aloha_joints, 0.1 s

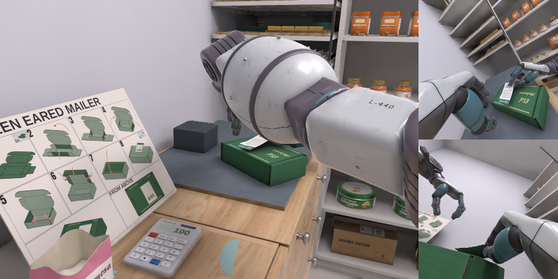R joints 13 -2 -1 104 148 -13 -137, 717 -127 105, 93 25 -28, 31 -11 94, 0, tips 22 51 153, 25 67 155, 9 55 79. L joints 74 41 -56 92 94 -50 -37, 767 55 189, 13 -31 -94, -33 88 -33, 38, tips 22 -29 153, 30 -87 154, 6 -87 154. Torso joints 512. Base. Camera 466 859 422, 40 -86 -31, -90 -43 1
[1.290, 0.708, -0.980, 1.609, 1.646, -0.881, -0.642, 0.32, 0.022, -0.029, 0.153, 0.030, -0.087, 0.154, 0.006, -0.087, 0.154, 0.232, -0.029, -0.022, 1.816, 2.587, -0.231, -2.394, 0.00, 0.022, 0.051, 0.153, 0.025, 0.067, 0.155, 0.009, 0.055, 0.079, 0.512, 0.000, 0.000, 0.000]

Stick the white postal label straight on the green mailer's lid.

[1.383, 0.631, -1.080, 1.579, 1.512, -0.980, -0.497, 0.31, 0.022, -0.029, 0.153, 0.030, -0.087, 0.154, 0.006, -0.087, 0.155, 0.232, -0.028, -0.021, 1.814, 2.588, -0.231, -2.392, 0.00, 0.022, 0.059, 0.150, 0.027, 0.057, 0.151, 0.009, 0.055, 0.079, 0.512, 0.000, 0.000, 0.000]
